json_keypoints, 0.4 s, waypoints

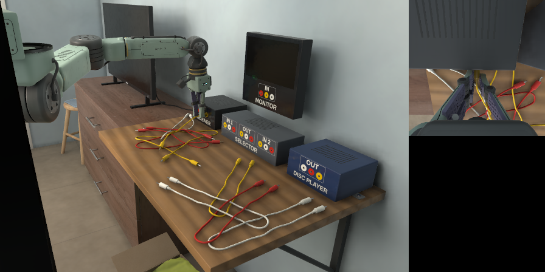R 818 212 59, 8 0 -100, -4 -100 -1, 11. Base. Camera 148 -783 458, 53 76 -38, 83 -56 2
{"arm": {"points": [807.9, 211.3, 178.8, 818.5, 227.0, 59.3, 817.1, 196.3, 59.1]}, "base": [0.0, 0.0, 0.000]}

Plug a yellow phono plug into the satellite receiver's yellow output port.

{"arm": {"points": [806.8, 210.9, 178.9, 817.1, 234.7, 59.3, 815.0, 186.8, 59.2]}, "base": [-0.1, 0.0, 0.000]}
